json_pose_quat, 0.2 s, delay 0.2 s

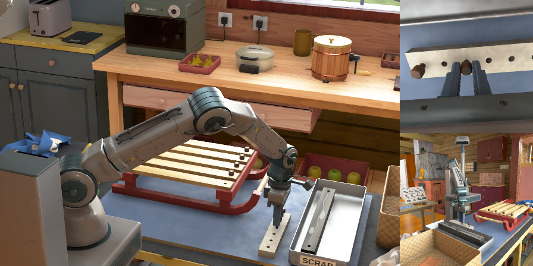R 467 -441 65, 0 0 -100, -100 -2 0, 16. Base. Camera -1158 -787 1117, 85 32 -42, 35 -94 1
{"arm": {"position": [0.467, -0.441, 0.065], "rotation": [0.001, -0.713, 0.701, -0.001], "gripper": 0.016}, "base": [0.000, 0.000, 0.000]}

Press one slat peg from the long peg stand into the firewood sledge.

{"arm": {"position": [0.468, -0.440, 0.101], "rotation": [0.001, -0.711, 0.703, -0.001], "gripper": 0.000}}
